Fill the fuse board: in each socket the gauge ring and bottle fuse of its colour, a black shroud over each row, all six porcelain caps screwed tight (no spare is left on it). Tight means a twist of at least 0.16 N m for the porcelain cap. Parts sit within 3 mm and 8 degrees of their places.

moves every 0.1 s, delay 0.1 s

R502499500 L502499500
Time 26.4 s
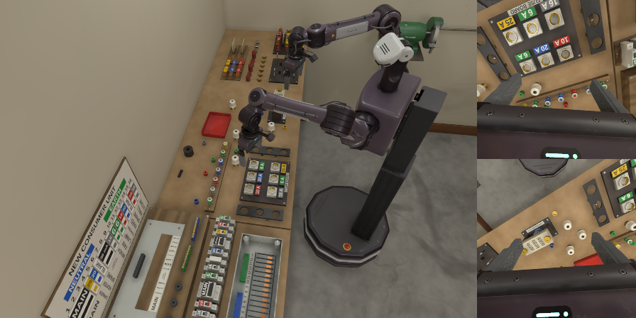C551 R551731553500600500442500418110e639666562 L499756466500600500442500418110e569679435

R502500500
L501497500
Re496497501 L501495500e498496502
L502493500e498494501
Re496493502 L502491500e498492501
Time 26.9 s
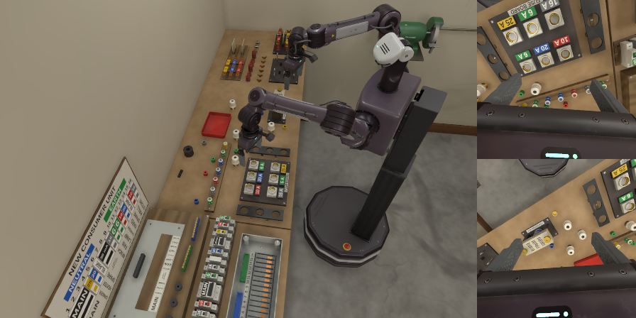C551 R551731553501600500442500418110e639665562 L499755466500600500442500418110e569678435

Re495493503 L502490501e497491501
Re495491503 L502488501e497489502
Re495490503 L502487500e498488502
Re494488504 L502485500e498486502
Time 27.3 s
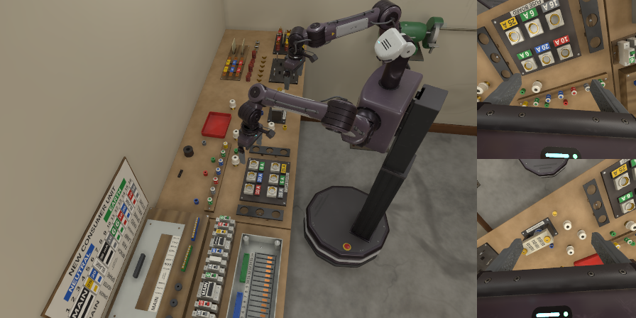C551 R551731553500600500442500418110e638661563 L499751466500600500442500418110e569674435

Re494487504 L502483500e498484501
R502500500e493486504 L502482500e497483501
Re492486505 L502481500e497482502
Re492485505 L501480500e497481502
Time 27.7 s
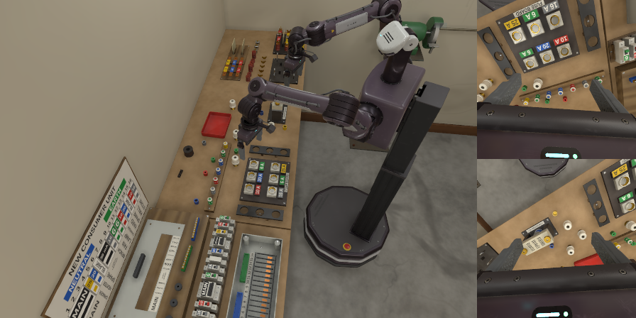C551 R551731553501600500442500418110e637655565 L499744466500600500442500418110e569666434

Re492484504 L501479500e497480502
Re491484504 L502478500e498480502
Re491485504 L502478500e498479502
Re491485504 L502477500e498479503
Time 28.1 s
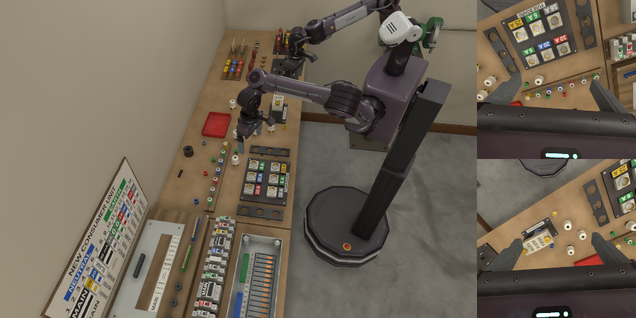C551 R550731553500600500442500418110e633646568 L499734466500600500442500418110e569655435

Re490486504 L502477501e498479503
Re490486503 L502476501e498479503
Re490486503 L502476500e498479503
Re490486503 L502477500e498479502
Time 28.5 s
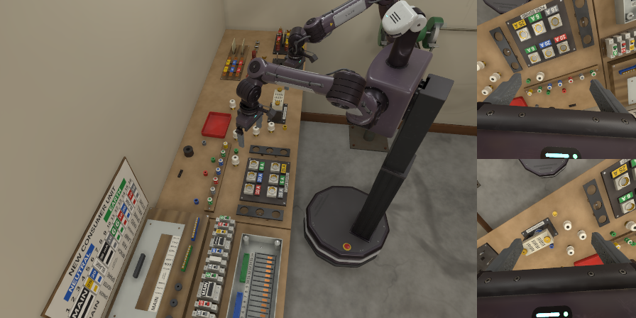C551 R551731553501600500442501418110e631640569 L499725466500600500442500418110e570648435

Re490486502 L502478500e498479502
Re490487502 L502478500e497480502
Re489488502 L502479500e497480502
Re489488502 L502480501e497480502
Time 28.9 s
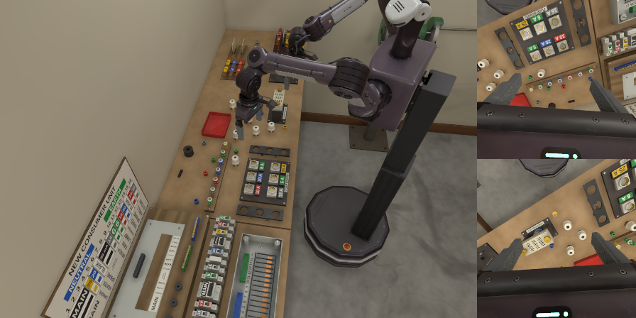C551 R551731553501600500442500418110e628634571 L499715466500600500442500418110e570639435

Re489488502 L502481501e497480502
Re489488501 L502482500e497481501
Re489488501 L502483500e496482500
Re490490501 L502484500e496484501
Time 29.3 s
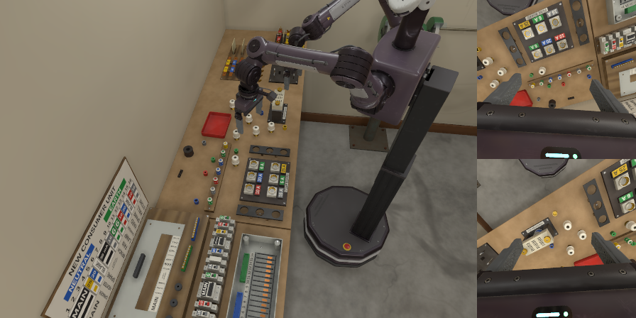C551 R551731553501600500442501418110e623626572 L499706466500600500442500418110e569628435

Re492493501 L502486500e497487502
Re493495500 L502488500e498490502
R502498501e494496500 L502489500e498491502
Re495497500 L502491500e498492502
